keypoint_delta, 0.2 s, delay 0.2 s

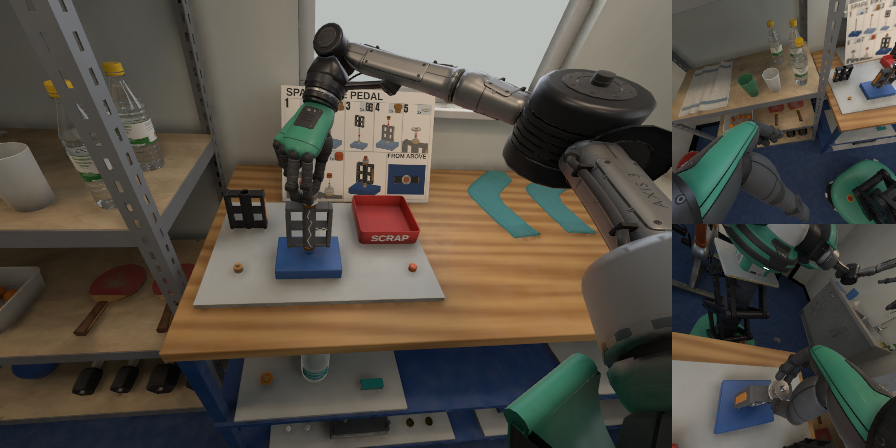R -26 260 408, 0 100 0, -43 0 -90, 25, tips 13 25 125, 24 65 126, 7 66 126, -10 43 56, -22 42 51. L -464 80 47, 40 91 -14, 33 -29 -90, 96, tips 15 12 123, 21 -106 124, 4 -106 125, -13 -107 122, -28 -104 102. Base. Head -28 32. Camera 1288, 4 63 78, 100 -7 0

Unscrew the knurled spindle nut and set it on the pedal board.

R501500501531499471468499528t501498500i500505500m500506499r500499504l500499503 L501500500499499499499499499 B500500500
